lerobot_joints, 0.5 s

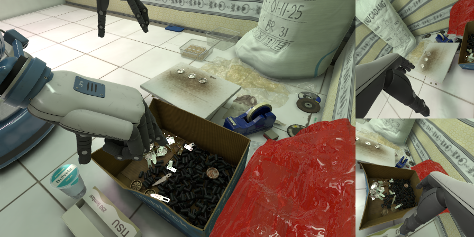R joints -8 46 -11 98 32 -44 19, 602 -492 262, 0 0 -100, 100 0 0, 97, tips 21 -16 175, 22 143 178, 9 62 113, -15 57 99, -30 53 97. L joints 9 9 -36 103 -10 -75 38, 639 28 315, 0 0 -100, -100 0 0, 136, tips 21 15 175, 30 -148 177, 6 -149 178, -18 -150 173, -40 -147 146. Torso joints 42. Camera 653 -756 578, 16 70 -70, 97 -26 -3
{"right_j1.pos": -7.6, "right_j2.pos": 46.1, "right_j3.pos": -11.0, "right_j4.pos": 97.7, "right_j5.pos": 31.8, "right_j6.pos": -44.4, "right_j7.pos": 19.1, "right_grip.pos": 71, "right_thumb_x.pos": 21.4, "right_thumb_y.pos": -15.7, "right_thumb_z.pos": 175.2, "right_index_x.pos": 22.0, "right_index_y.pos": 143.3, "right_index_z.pos": 177.9, "right_middle_x.pos": 8.5, "right_middle_y.pos": 62.0, "right_middle_z.pos": 113.4, "right_ring_x.pos": -15.3, "right_ring_y.pos": 56.8, "right_ring_z.pos": 98.6, "right_little_x.pos": -30.3, "right_little_y.pos": 52.9, "right_little_z.pos": 97.1, "left_j1.pos": 9.2, "left_j2.pos": 8.9, "left_j3.pos": -35.5, "left_j4.pos": 102.7, "left_j5.pos": -9.6, "left_j6.pos": -75.2, "left_j7.pos": 37.9, "left_grip.pos": 100, "left_thumb_x.pos": 21.3, "left_thumb_y.pos": 15.4, "left_thumb_z.pos": 175.3, "left_index_x.pos": 29.9, "left_index_y.pos": -148.5, "left_index_z.pos": 177.0, "left_middle_x.pos": 5.6, "left_middle_y.pos": -149.0, "left_middle_z.pos": 177.9, "left_ring_x.pos": -17.8, "left_ring_y.pos": -149.8, "left_ring_z.pos": 172.7, "left_little_x.pos": -39.8, "left_little_y.pos": -147.0, "left_little_z.pos": 145.8, "t1.pos": 42.5}

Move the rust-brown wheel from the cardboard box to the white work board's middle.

{"right_j1.pos": -7.5, "right_j2.pos": 46.2, "right_j3.pos": -10.9, "right_j4.pos": 97.8, "right_j5.pos": 32.0, "right_j6.pos": -44.6, "right_j7.pos": 19.0, "right_grip.pos": 71, "right_thumb_x.pos": 21.2, "right_thumb_y.pos": -15.5, "right_thumb_z.pos": 175.3, "right_index_x.pos": 21.8, "right_index_y.pos": 148.4, "right_index_z.pos": 175.9, "right_middle_x.pos": 8.5, "right_middle_y.pos": 61.3, "right_middle_z.pos": 106.0, "right_ring_x.pos": -14.1, "right_ring_y.pos": 57.0, "right_ring_z.pos": 94.2, "right_little_x.pos": -30.1, "right_little_y.pos": 56.1, "right_little_z.pos": 85.9, "left_j1.pos": 9.2, "left_j2.pos": 8.8, "left_j3.pos": -35.4, "left_j4.pos": 103.1, "left_j5.pos": -9.5, "left_j6.pos": -75.5, "left_j7.pos": 37.7, "left_grip.pos": 100, "left_thumb_x.pos": 21.3, "left_thumb_y.pos": 15.4, "left_thumb_z.pos": 175.3, "left_index_x.pos": 29.9, "left_index_y.pos": -148.5, "left_index_z.pos": 177.0, "left_middle_x.pos": 5.6, "left_middle_y.pos": -149.0, "left_middle_z.pos": 177.9, "left_ring_x.pos": -17.8, "left_ring_y.pos": -149.8, "left_ring_z.pos": 172.7, "left_little_x.pos": -39.8, "left_little_y.pos": -147.0, "left_little_z.pos": 145.8, "t1.pos": 26.6}
